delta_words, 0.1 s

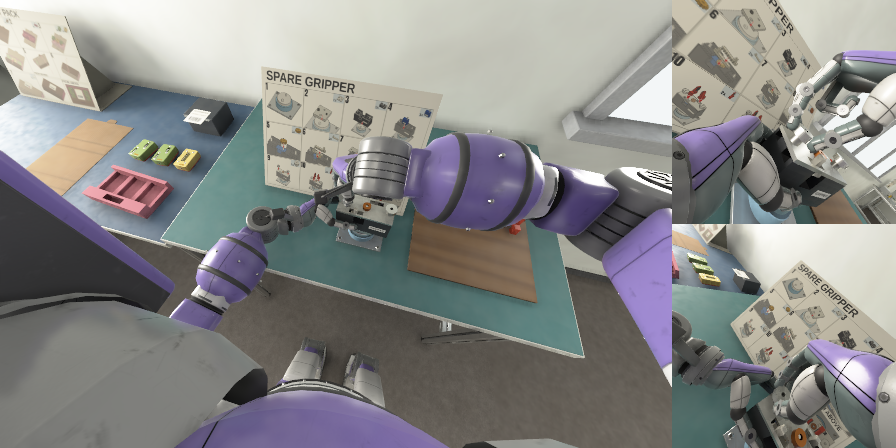R 19 415 301, 0 100 1, -23 -1 97, 16, tips 13 31 124, 24 61 125, 7 63 125, -10 43 56. L 49 482 293, 94 19 -29, -30 1 -95, 50, tips 15 -14 124, 21 -79 126, 4 -79 125, -13 -79 122. Base. Head 15 61. Camera 1402, 0 87 48, 100 0 0

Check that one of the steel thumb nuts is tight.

R right 2 away 1 tipnear 1 cw 2 close 15t513533485i497483493m498483492r500500500 L left 1 down 2 near 1 tipaway 0 close 15t501463490i500521496m500511498r500506499 B500500500
